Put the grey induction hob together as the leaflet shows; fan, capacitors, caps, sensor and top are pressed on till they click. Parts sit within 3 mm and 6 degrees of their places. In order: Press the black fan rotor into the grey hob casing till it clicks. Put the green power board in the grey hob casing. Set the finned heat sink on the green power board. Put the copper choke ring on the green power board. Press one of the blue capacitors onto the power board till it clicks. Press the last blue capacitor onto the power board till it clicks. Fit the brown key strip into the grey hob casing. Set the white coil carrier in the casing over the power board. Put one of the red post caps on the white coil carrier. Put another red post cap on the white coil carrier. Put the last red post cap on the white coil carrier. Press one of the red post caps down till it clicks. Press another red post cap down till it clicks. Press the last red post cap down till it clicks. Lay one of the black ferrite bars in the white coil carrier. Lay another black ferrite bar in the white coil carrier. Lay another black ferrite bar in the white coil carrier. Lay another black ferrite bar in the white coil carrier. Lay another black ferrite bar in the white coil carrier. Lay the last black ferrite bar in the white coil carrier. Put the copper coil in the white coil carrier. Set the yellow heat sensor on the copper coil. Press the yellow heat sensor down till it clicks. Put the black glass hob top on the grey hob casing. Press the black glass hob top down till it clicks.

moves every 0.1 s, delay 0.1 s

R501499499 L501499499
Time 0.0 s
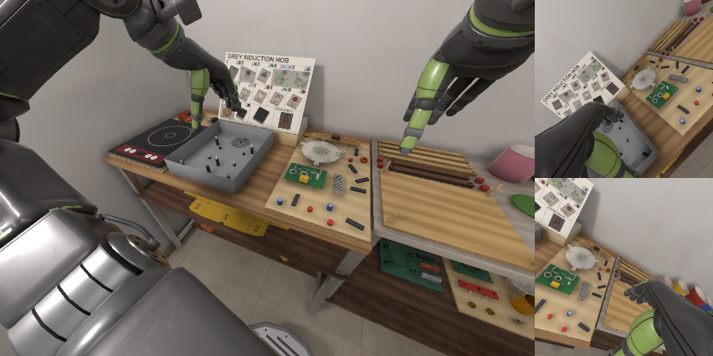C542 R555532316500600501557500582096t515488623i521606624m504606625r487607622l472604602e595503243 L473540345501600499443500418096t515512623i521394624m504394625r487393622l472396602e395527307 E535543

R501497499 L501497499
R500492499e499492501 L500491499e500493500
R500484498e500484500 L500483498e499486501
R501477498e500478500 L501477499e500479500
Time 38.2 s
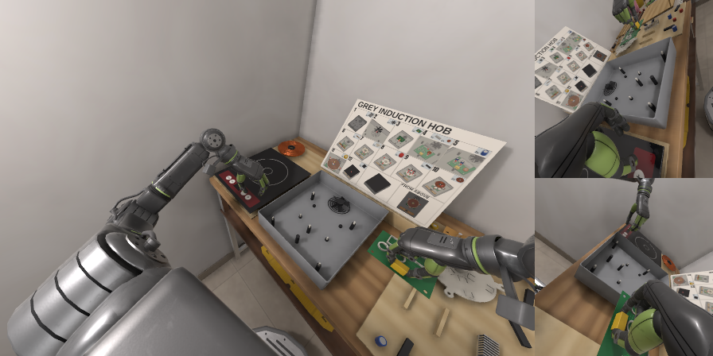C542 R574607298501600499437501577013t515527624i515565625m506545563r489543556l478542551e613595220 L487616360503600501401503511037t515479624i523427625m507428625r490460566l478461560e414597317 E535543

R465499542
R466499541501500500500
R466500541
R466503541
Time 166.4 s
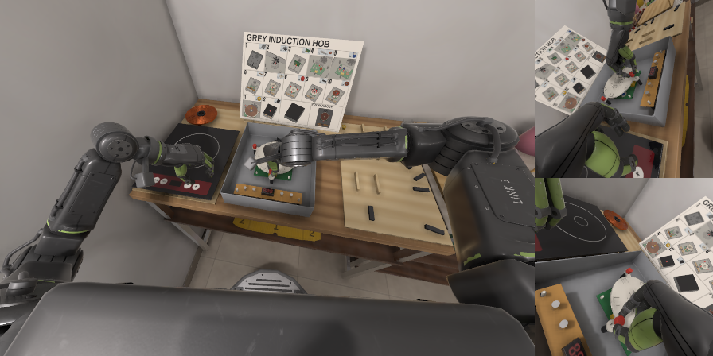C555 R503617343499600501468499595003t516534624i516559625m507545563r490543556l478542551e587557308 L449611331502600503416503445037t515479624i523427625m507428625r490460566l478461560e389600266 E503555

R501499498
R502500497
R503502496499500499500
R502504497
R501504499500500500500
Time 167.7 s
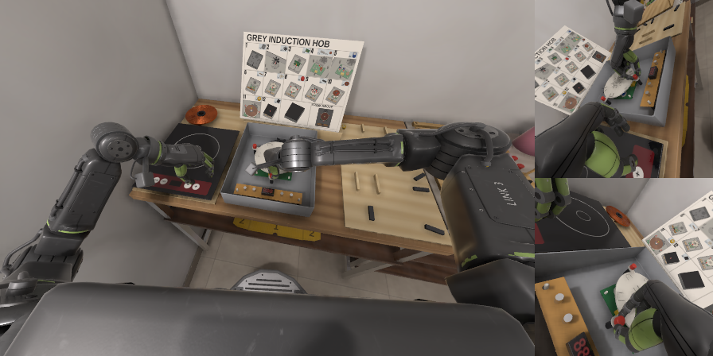C555 R504622343500600500468500595003t515534624i516559625m507545563r490543556l478542551e588559307 L449611331502600503416503445037t515479624i523427625m507428625r490460566l478461560e389600266 E503555

R501502499
R501503498
R501499499
hold
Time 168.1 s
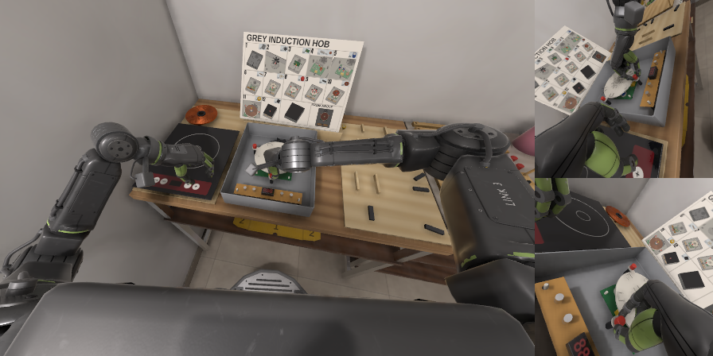C555 R504622343499600500468499595003t515534624i516559625m507545563r490543556l478542551e587560307 L449611331502600503416503445037t515479624i523427625m507428625r490460566l478461560e389600266 E503555

R501499499
hold
hold
hold
Rt501509497i501492497
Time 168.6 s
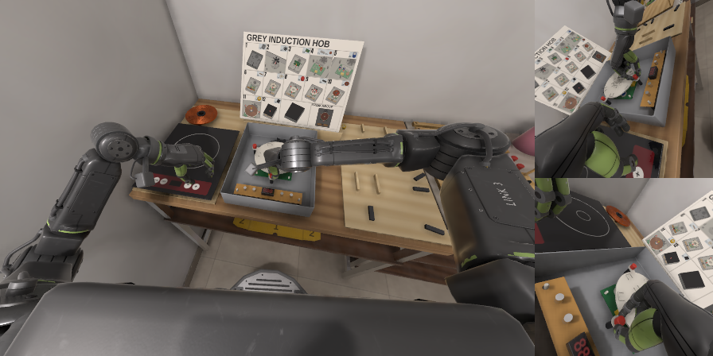C555 R504622343500600500468500595003t515534624i516559625m507545563r490543556l478542551e587560307 L449611331502600503416503445037t515479624i523427625m507428625r490460566l478461560e389600266 E503555

Rt500503499i500498499
Rt500499500i500501500
Rt500496500i500503500
Rt500495500i500504500
R501499499
Ri499503500m500500502r500499502l500499502
Ri499502500m500499507r500499504l500499503
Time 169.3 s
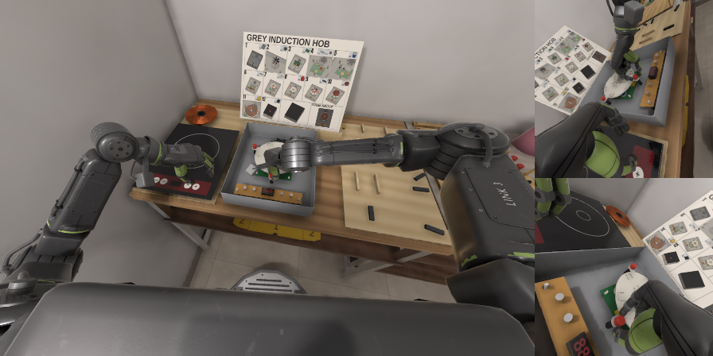C555 R504622342500600500468500595011t514528624i516564625m507545563r490543556l478542551e588560307 L449611331502600503416503445037t515479624i523427625m507428625r490460566l478461560e389600266 E503555

Rt501499501i500502501m500498508r500497505l501497504
Rm500499505
R501497499r500499503l501498503
R501490499m499501502
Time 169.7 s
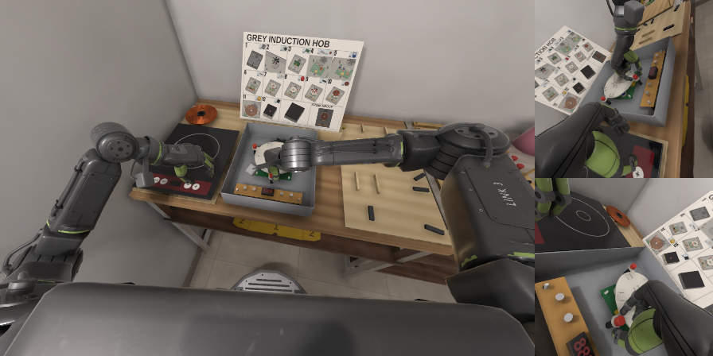C555 R504622342500600500468500595012t515527624i516566626m507543570r490540561l479539555e588559307 L449611331502600503416503445037t515479624i523427625m507428625r490460566l478461560e389600266 E503555

R501484499r500500502
R501482499r500500502l500500501
R501484499m500500502r500500502l500500501
R501490499m500500502r500500502l500500501
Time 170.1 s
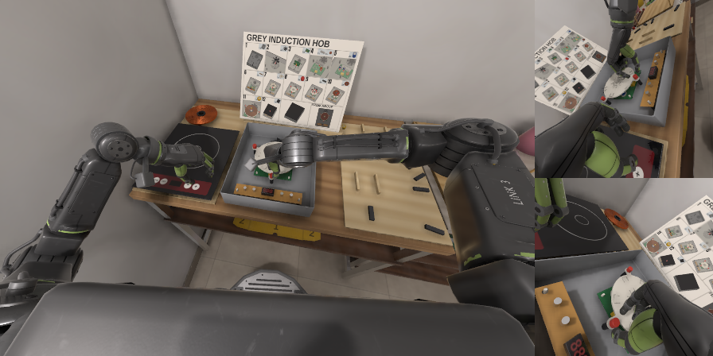C555 R504617342500600500468499595013t515527625i516566626m506544572r490540563l479538557e588557307 L449611331502600503416503445037t515479624i523427625m507428625r490460566l478461560e389600266 E503555

Rl500500501
Rr500500502l501500501
Rm500500501r500501501
Ri499502500l500501501
Rt517506500i499514501m500498506r500500502
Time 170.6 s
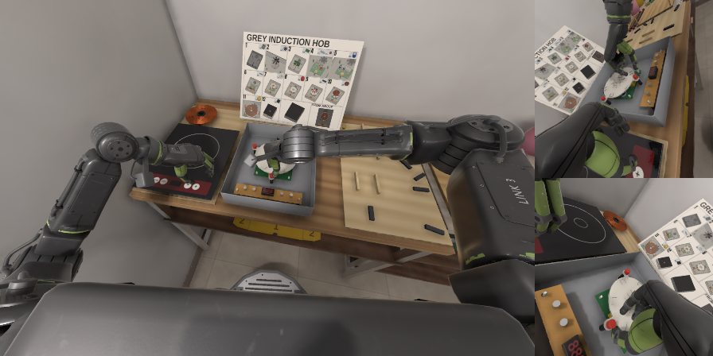C555 R504614342500600500467500595012t515527625i516566626m506543574r490540566l479538558e588556307 L449611331502600503416503445037t515479624i523427625m507428625r490460566l478461560e389600266 E503555

Rt541525490i501539496m498514535r499501520l500500508
Rt550545475i506562482m497560551r495530550l496509532
Rt535558460i510560473m496603525r493582544l487546544
Rt504556456i509539475m500593498r493602512l480575525
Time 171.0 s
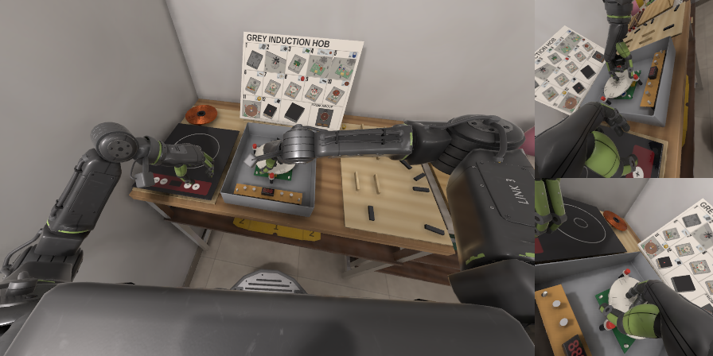C555 R504614342500600500468500595029t568566604i520625613m503595627r486566615l476547591e588556307 L449611331502600503416503445037t515479624i523427625m507428625r490460566l478461560e389600266 E503555

Rt488538469i507517485r496578483l481571499
Rt496513487i503505495m502514490l491541485
Rt498499501i497489511m500493505r500506494l500511492
Rt497483512i491457528m499451518r501472517l503496503
